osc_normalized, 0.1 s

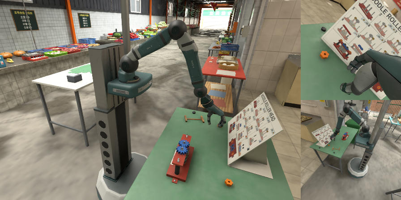R 605 75 81, -1 0 -100, 99 11 -1, 40, tips 15 19 124, 24 75 125, 6 75 125. Base. Camera 590 -863 652, -37 82 -44, 91 41 1

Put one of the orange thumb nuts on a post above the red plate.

[0.049, 0.131, -0.037, 0.001, -0.002, 0.061, 0.16, 0.000, 0.000, 0.000, 0.000, 0.000, 0.000, 0.000, 0.000, 0.000, 0.000, 0.000, 0.000]
